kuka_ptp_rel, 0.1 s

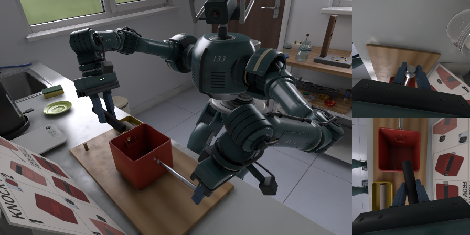R joints 113 3 -96 45 -61 86 -62, 582 27 170, 10 32 -94, 95 24 18, 25. L joints 80 53 -50 72 91 -103 -73, 548 359 91, 16 -34 -93, 99 0 17, 26. Torso joints 248. Base. Camera 806 594 512, -55 -65 -53, -73 68 -7

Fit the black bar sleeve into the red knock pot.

R: PTP_REL {A1 -1.47, A2 0.07, A3 1.37, A4 1.49, A5 1.62, A6 -2.83, A7 4.64}
R: GRIP(16.1)
L: PTP_REL {A1 0.02, A2 -0.03, A3 -0.01, A4 0.02, A5 -0.02, A6 -0.01, A7 0.05}
L: GRIP(14.1)
